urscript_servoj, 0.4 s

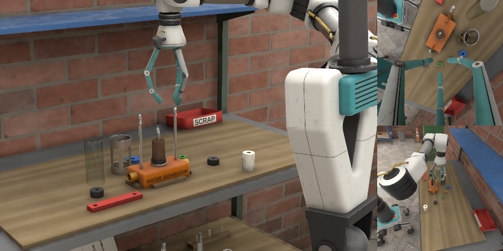R joints 120 40 -101 98 109 -93 70, 615 -184 217, 0 0 -100, 98 -22 0, 45, tips 0 -29 200, 25 15 200, -25 15 199. Torso joints 287. Base. Camera -491 1066 637, 61 -74 -29, -77 -64 -1
servoj([2.0981, 0.6935, -1.7638, 1.7142, 1.9057, -1.6176, 1.2168])
rq_move(189)
set_thumb([0.000, -0.029, 0.200])
set_index([0.025, 0.015, 0.200])
set_middle([-0.025, 0.015, 0.199])
set_torso([0.287])
set_base([0.000, 0.000, 0.0000])

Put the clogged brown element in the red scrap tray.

servoj([2.0911, 0.5971, -1.7606, 1.7825, 1.9243, -1.5596, 1.3706])
rq_move(190)
set_thumb([0.000, -0.029, 0.199])
set_index([0.025, 0.014, 0.200])
set_middle([-0.024, 0.014, 0.199])
set_base([0.000, 0.000, -0.0001])
